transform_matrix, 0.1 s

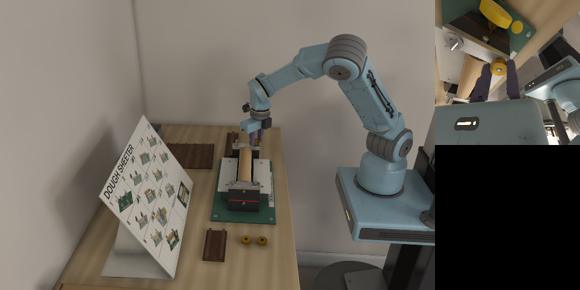R 484 -55 127, 0 1 -100, -71 -71 -1, 27. Base. Camera 521 1126 783, 8 -86 -50, -100 -9 -1
matrix: 0.708 -0.707 0.002 0.484 -0.707 -0.708 0.010 -0.055 -0.006 -0.008 -1.000 0.127; gripper: 0.027
base: 0.000 0.000 0.000

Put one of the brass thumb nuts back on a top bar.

matrix: 0.791 -0.612 0.001 0.484 -0.612 -0.791 0.009 -0.060 -0.005 -0.008 -1.000 0.128; gripper: 0.042
